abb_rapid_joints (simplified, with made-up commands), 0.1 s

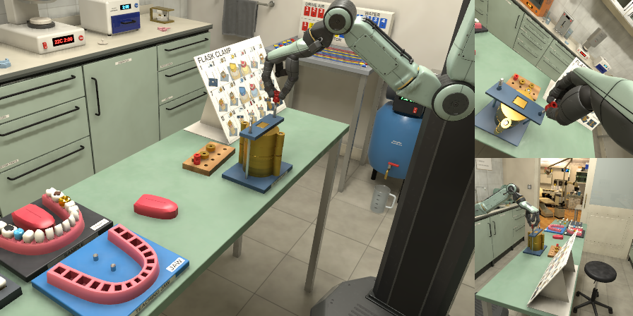R joints 61 -2 127 -13 -86 15, 278 -418 1085, -1 -6 -100, 17 -98 6, 9, tips 20 42 148, 31 69 149, 8 70 150, -14 51 68. Torso joints 836. Base. Camera 1207 251 1489, -67 -57 -48, -68 73 6
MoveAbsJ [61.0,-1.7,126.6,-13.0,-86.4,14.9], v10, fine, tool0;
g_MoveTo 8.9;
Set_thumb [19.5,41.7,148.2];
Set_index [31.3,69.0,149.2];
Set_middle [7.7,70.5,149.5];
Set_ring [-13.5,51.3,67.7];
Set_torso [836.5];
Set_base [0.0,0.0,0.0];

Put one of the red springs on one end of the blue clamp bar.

MoveAbsJ [61.0,-1.9,126.3,-13.0,-85.8,15.0], v20, fine, tool0;
g_MoveTo 0.0;
Set_thumb [19.7,51.6,145.2];
Set_index [30.0,65.5,148.1];
Set_middle [7.5,64.5,147.2];
Set_ring [-13.5,50.4,68.2];
Set_base [0.1,0.0,0.0];
